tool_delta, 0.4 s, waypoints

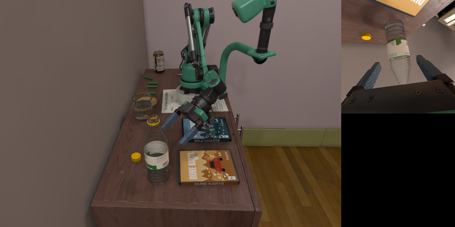R -4 394 518, -70 53 -48, 56 -1 -83, 76. Camera 527, -2 54 84, 100 4 0

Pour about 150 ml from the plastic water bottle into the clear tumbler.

done
